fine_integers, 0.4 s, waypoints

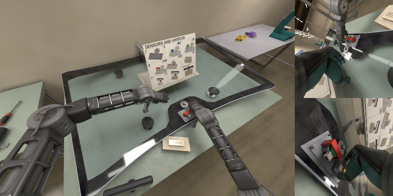R 640 -323 930, 34 -54 -77, 85 52 0, 24, tips 15 20 124, 15 73 125, 6 45 63, -10 44 56. L 623 -44 1018, 42 7 -90, -18 98 -1, 51, tips 15 -14 124, 21 -79 125, 4 -80 126, -13 -80 122. Base. Camera 234 6 1570, 60 5 -80, 8 -100 0
63980,-32338,93050,12230,21791,-4374,2436,1470,1963,12432,1514,7295,12523,644,4503,6272,-996,4353,5598,62289,-4422,101799,-2473,26902,428,5074,1491,-1377,12379,2095,-7917,12533,410,-7985,12560,-1301,-7991,12165,0,0,0

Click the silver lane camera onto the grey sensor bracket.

64078,-32524,93187,12243,21748,-4407,3415,1520,1152,12440,1543,8140,12537,643,4454,6518,-996,4257,5799,62311,-4505,101794,-2475,26901,419,5034,1495,-1386,12381,2092,-7921,12530,412,-7981,12564,-1299,-7995,12161,-14,14,-2
